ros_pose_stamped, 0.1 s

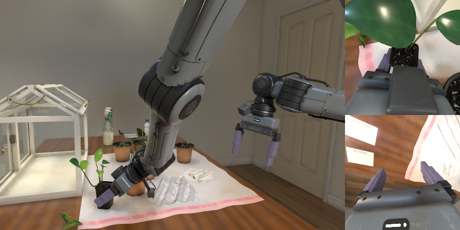R 384 21 198, 4 16 -99, 87 48 12, 94. L 568 444 32, 32 70 -64, 91 -41 0, 51. Base. Camera -174 447 405, 94 -30 -14, -30 -95 2
right_pose: {position: {x: 0.3844, y: 0.0208, z: 0.1980}, orientation: {x: -0.504, y: -0.859, z: -0.081, w: 0.022}}
right_gripper: {position: 0.0940}
left_pose: {position: {x: 0.5684, y: 0.4440, z: 0.0316}, orientation: {x: -0.762, y: -0.491, z: -0.355, w: 0.228}}
left_gripper: {position: 0.0514}
base: {forward: 0.0000, left: 0.0000, turn_left: 0.000}

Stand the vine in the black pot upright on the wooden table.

right_pose: {position: {x: 0.3845, y: 0.0208, z: 0.1981}, orientation: {x: -0.504, y: -0.859, z: -0.081, w: 0.022}}
left_pose: {position: {x: 0.5679, y: 0.4440, z: 0.0331}, orientation: {x: -0.762, y: -0.491, z: -0.355, w: 0.228}}
left_gripper: {position: 0.0360}
